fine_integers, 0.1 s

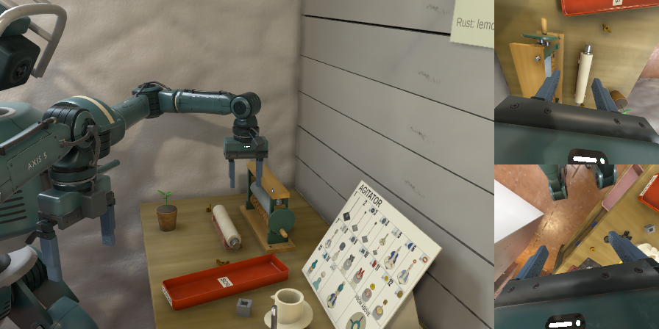R 283 -58 276, 0 0 -100, 0 100 0, 110. L 292 530 193, 0 0 -100, -84 -55 0, 59. Base. Camera 809 -575 675, -40 86 -33, 91 42 1
28257,-5769,27584,5,31411,5,11000,29194,53019,19337,27612,-14936,2,5860,0,0,0

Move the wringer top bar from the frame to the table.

28267,-5767,27578,6,31414,0,11000,29471,58155,20837,28297,-13594,4,5860,-8,3,4
